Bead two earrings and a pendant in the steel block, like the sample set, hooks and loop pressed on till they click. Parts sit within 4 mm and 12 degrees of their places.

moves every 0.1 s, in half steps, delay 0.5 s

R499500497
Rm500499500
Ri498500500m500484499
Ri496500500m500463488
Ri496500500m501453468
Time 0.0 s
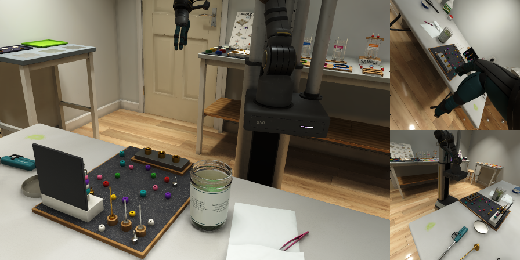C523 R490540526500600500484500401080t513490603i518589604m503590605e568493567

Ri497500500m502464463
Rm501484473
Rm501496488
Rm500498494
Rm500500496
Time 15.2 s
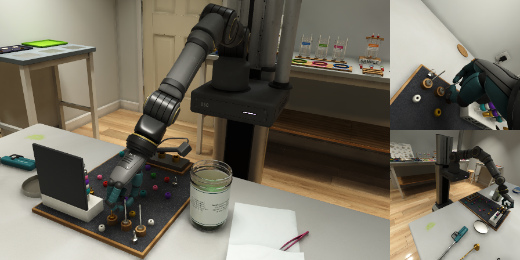C523 R469598379493599490443487419000t514531591i515548592m505536562e515517469

R500492500m500500498
R500486500t500502499i500498499
Rm500500498
hold
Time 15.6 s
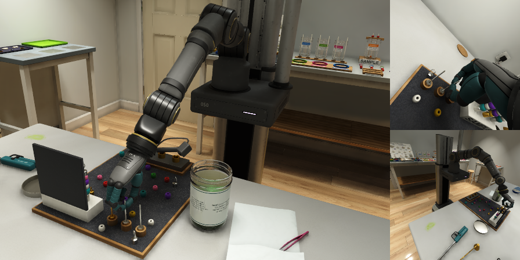C523 R469598379493599490443487419000t515533591i516545592m505536562e515517469

hold
R499478502
R499460502
R501454509
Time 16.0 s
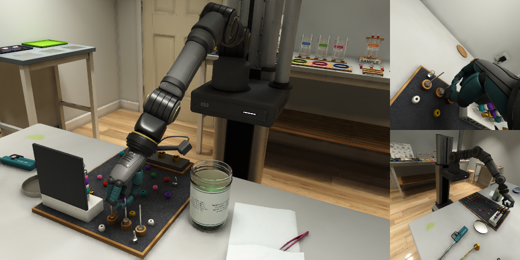C523 R469597379493599490443487419000t515532590i516544592m505536560e515516469

R505466521
R513480539
R520490559
R526494583
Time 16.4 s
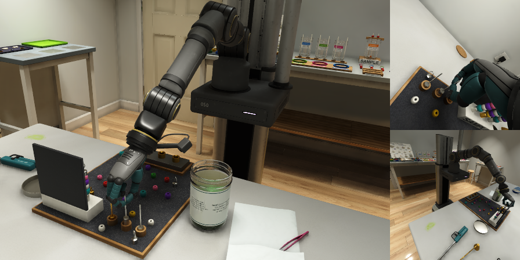C523 R469594379493599490443487419000t515532590i516544592m505536560e515514470

R532492600
R538492613
R539492620
R540492623
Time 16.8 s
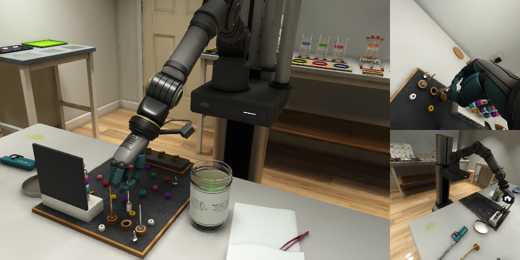C523 R471589385493599489443487419000t515532590i516544592m505536560e518506473

R538492624
R538492622
R537492620
R536492611
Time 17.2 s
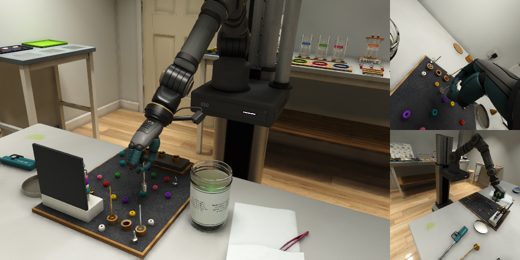C523 R477588404492599489443487419000t515532590i516544592m505536560e525493480

R533494598
R526506577
R517518556
R510518534
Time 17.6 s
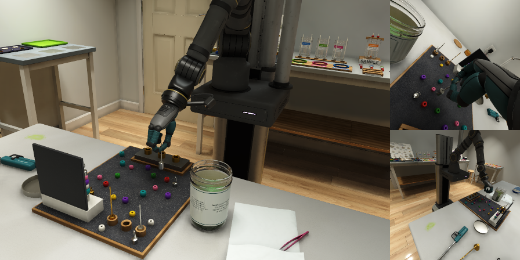C523 R484586425493599489443487419000t515532590i516544592m505536560e532483491

R504510519e508502497
R502502507
hold
hold
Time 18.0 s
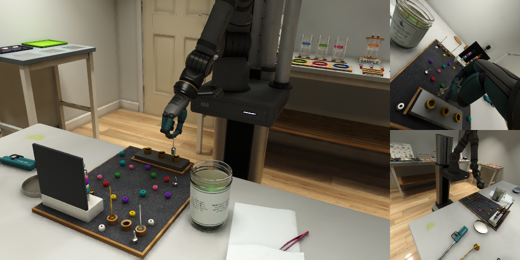C523 R489587440493599489443487419000t515532590i516544592m505536560e535478498

hold
hold
hold
R498500499
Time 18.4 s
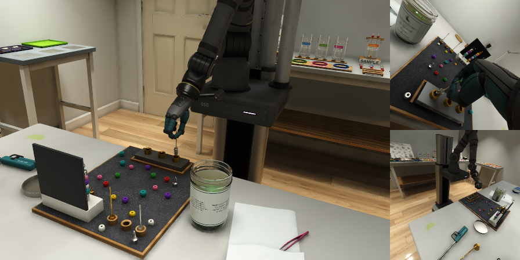C523 R490588443493599490443487419000t515532590i516544592m505536560e536478498

hold
hold
R501502498
R501506498
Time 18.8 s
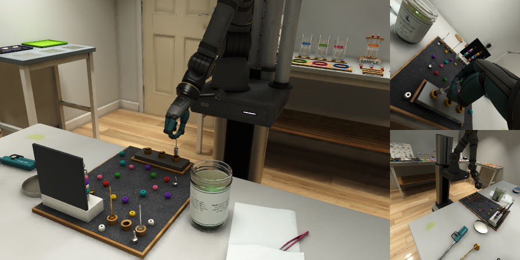C523 R490588443493599490443487419000t515532590i516544592m505536560e536478498

R501512498
R500516500
R500520500t500501500i500499500
R500522500t500499500i500501500
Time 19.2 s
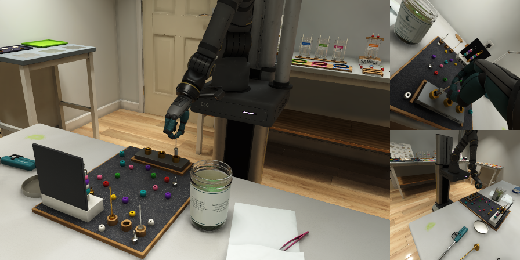C523 R490589443493599490443487419000t515532590i516544592m505536560e536478497

R500516500t500498500i500502500
Rt500498500i500502500
Rt500497500i500503500
Rt500495500i499506500m500500501
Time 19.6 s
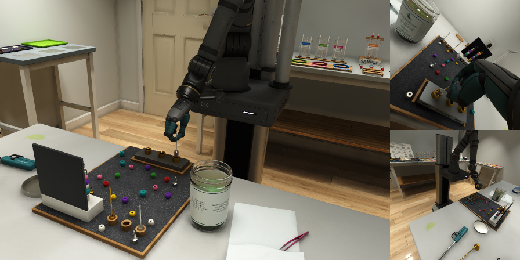C523 R490591442493599490443487419000t515532590i516544592m505536560e536480495

R497500501t500497500m500500502
Rt500498500i499504500
Rm500500502
R500496500
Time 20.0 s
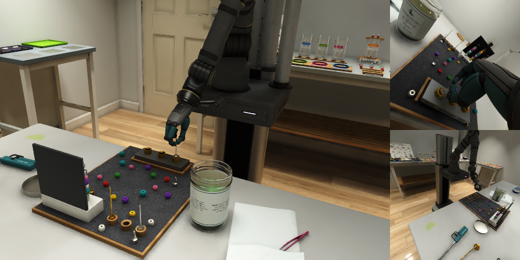C523 R490593442493599490443487419000t514530590i516547592m505536559e536481493

R498478499503496499500
R498460495503490499500t500498500i500502499
R488448476503480497500t500494500i500506499
R477452455503472497500
R460482427505468498500
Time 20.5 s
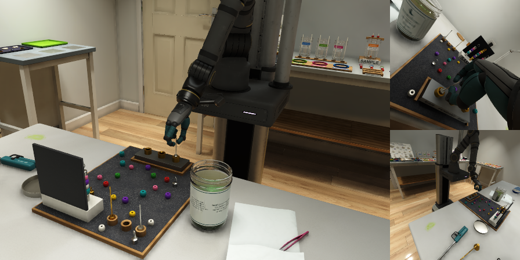C523 R490593443493599490443487419005t514527590i515552592m505536562e536481493

R449518410504470500500i499501500
R447546398505470498500
R449556394503470497500e410570433
R450556397503470497500e405578446
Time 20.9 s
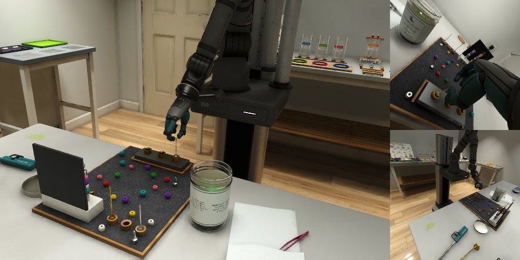C523 R490587440495599491450489414010t514523590i515556591m505536562e531477500

R452552402503474497500e415584454
R462548427501480498500e439574463
R475540454500488500500e465556469
R490528477
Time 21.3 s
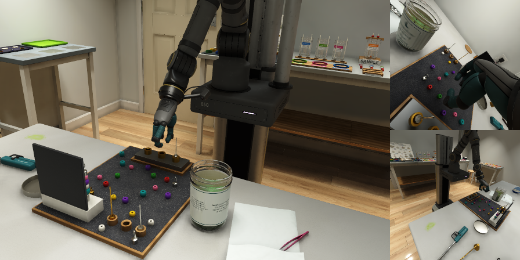C523 R482590425497600494466493406013t514521590i514558591m505536562e517485491

hold
hold
hold
hold
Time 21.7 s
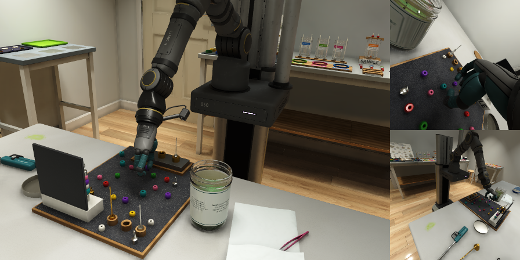C523 R474599409499600495480495402013t514521590i514558591m505536562e505498484

R500514500
R499528502
R499538502
R500538500t500502500i500498500
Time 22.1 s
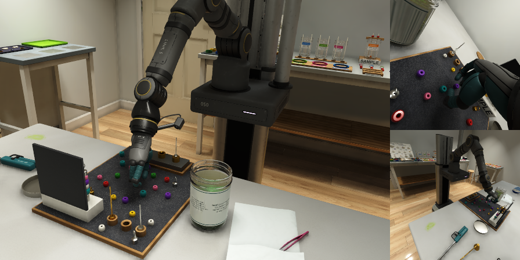C523 R473601407499600495482495402013t514521590i514558591m505536562e504500482

R500536500t500505500i500496500
R500528500i500496500
R499516502i500496500
R499508502i500496500
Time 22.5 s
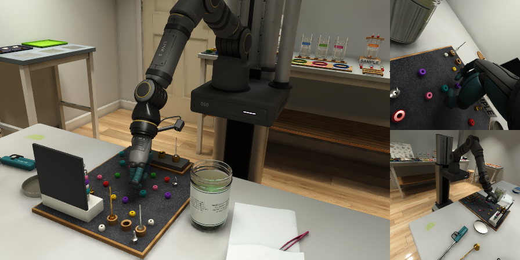C523 R473604407499600495482495402013t514521590i514558591m505536562e503502482

R500502500t500501500
Rt500502500
Rt500499500
R500498500m500500498
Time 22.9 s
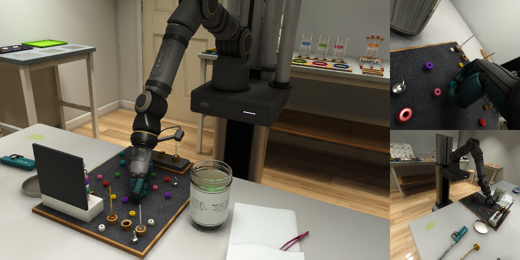C523 R473610407499600495482495402008t514525590i515554591m505536562e502506480

R502484505t500501500i500497499m500500497
R507468516
R519452540m500500498
R530444565m500500498
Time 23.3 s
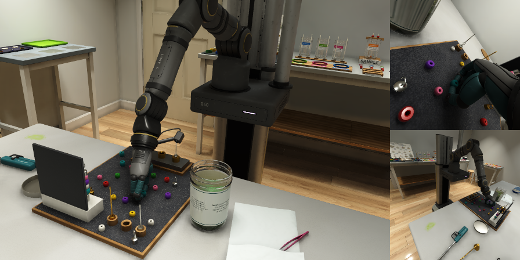C523 R473611408499600495482495402005t514526590i515552591m505536562e502506480

R541438582t501503499
R542436591
R544436592
R546436593
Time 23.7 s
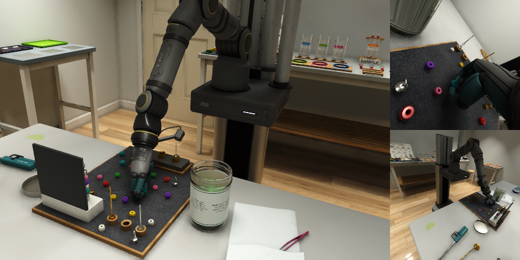C523 R474608409499600495482495402005t514526590i515550591m506536560e503501482

R544438590
R540446584
R530468565
R519492544
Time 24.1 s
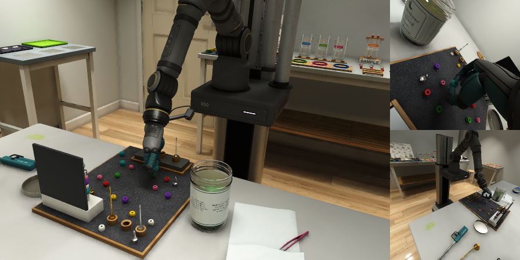C523 R481597423498600495482494402005t515526590i515551591m506536558e511487491

R509506521
hold
hold
hold
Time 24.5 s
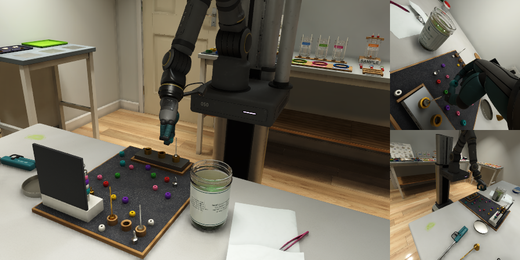C523 R488586438498600494482494402004t515526590i515551591m506536558e518476505

hold
R499508502
R499516502
R499526502
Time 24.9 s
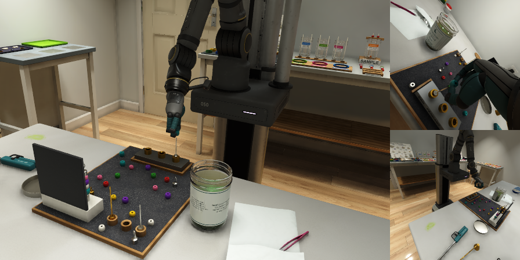C523 R490586442499600495482495402004t515526590i515551591m506536558e519476506

R498532499
R500544500
R500552500t500502499
R498552499t500501500i500499500
R498544499t500499500i500501500
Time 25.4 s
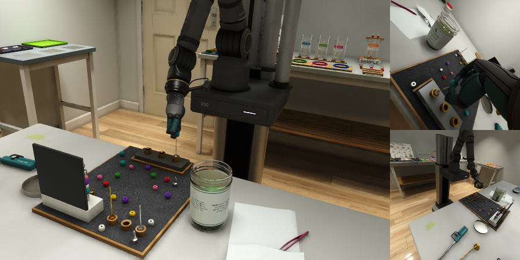C523 R490588443499600495482495402004t515526590i515551591m506536558e518477504

R498526499t500498500
R499512502t500498500i500502500
Rt500497501i500503500
R500500500t500497500i500503500
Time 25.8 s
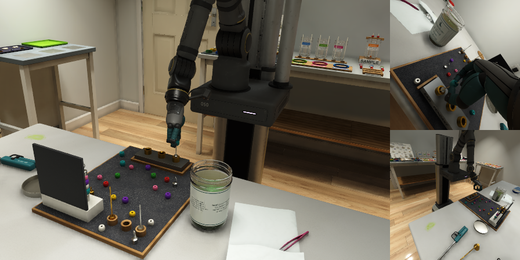C523 R490596443499600495482495402004t515526590i515551591m506536558e516481496

Rt500499500i500503500m500500502
R500496500m500500503
R500484500500502500500m500500504
R500466500500506500500
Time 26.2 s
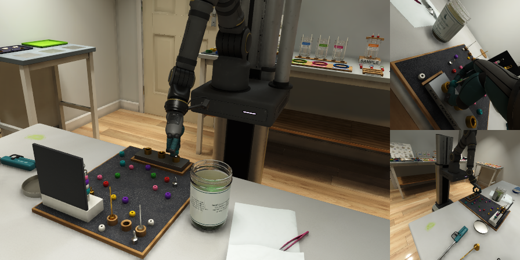C523 R490601443499600495482495402007t515524590i515552591m506536558e515484493

R500440500500510500500
R504428500500514500500
R530456499501516498500
R559500497501518498500
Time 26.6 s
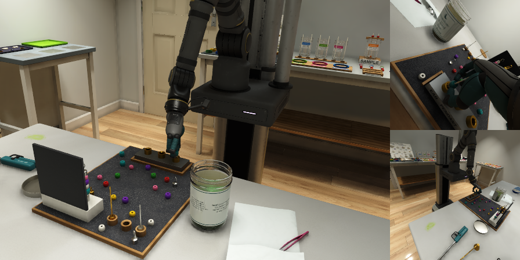C523 R490600443499600495482495402010t515523591i515556592m506536560e515483494

R570540497501516498500
R560558500500514500500
R536556501
R517544500
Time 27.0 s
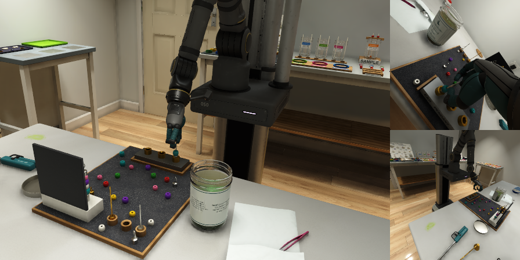C523 R491590443498600495476495403010t515523591i515556592m506536562e520477503

R504526500
hold
hold
R500500500
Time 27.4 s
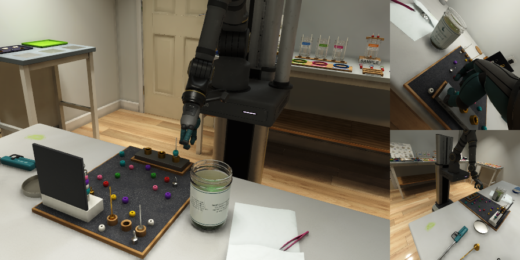C523 R502597442499600495467495406010t515523591i515556592m506536562e526480495

hold
R500502500
R498514499
R498528499
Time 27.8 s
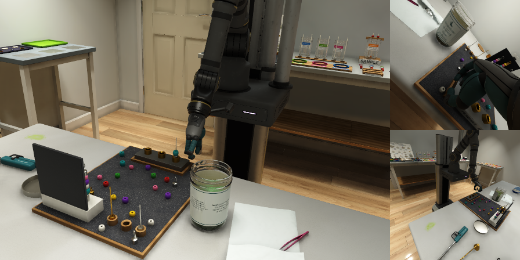C523 R503601442499600495466495406010t515523591i515556592m506536562e526482491

R498538499
R500540500t500503500i500497500
R500534500t500505500i500495500
R500528500i500495500
R499518502i500495500
Ri500497500
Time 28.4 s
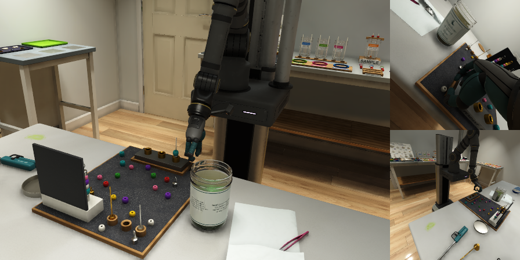C523 R503604442499600495466495406010t515523591i515556592m506536562e526485487

Rt500498500i500499500
Rt500499499i500498499m500500499
Rm500500498
R497498501500502500500t500501500i500497499m500500497
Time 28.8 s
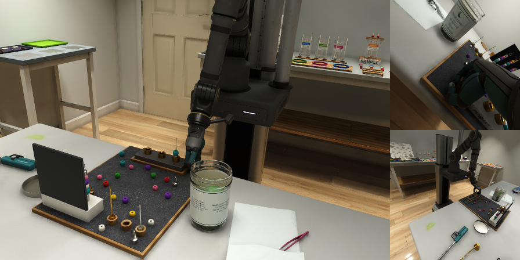C523 R504610442499600495466495406004t515527591i515551592m506536562e525490483

R497478501500506500500
R494454500500512500500m500500498
R478424500500518500500t500502500m500500498
R459406501500526500500t500503499
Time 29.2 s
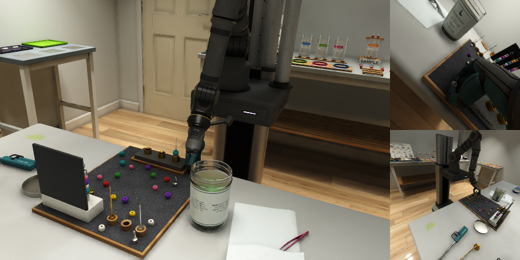C523 R504611442499600495466495406004t515527590i515550591m506536562e525490483

R441396503500530500500i500498500
R437400501500528500500
R448430501500522500500
R463466501500516500500
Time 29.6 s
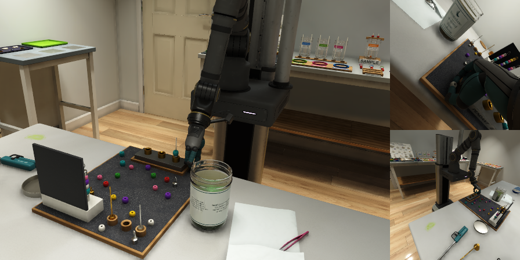C523 R503606442498600495462495408003t515526590i515548591m506536559e527485488

R480492501
hold
hold
R498500499
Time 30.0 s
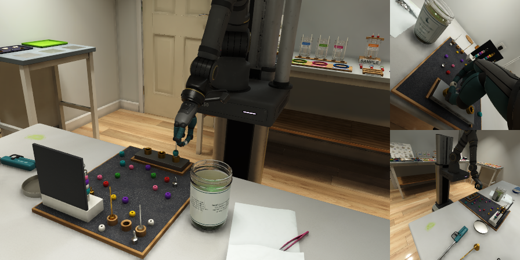C523 R493589443497600495447495416003t514527590i515549592m506536557e529476503

hold
hold
R500508500
R500520500
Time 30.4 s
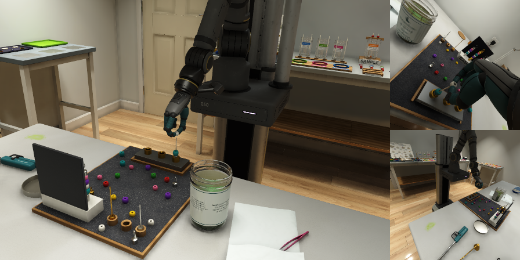C523 R490586443497600495442495418003t514527590i515549592m506536557e529475503

R500534500
R498542499t501502500
R500546500t500501500i500499500
R500544500t500499500i500501500
R500532500t500498500
Rt500498500i500502500
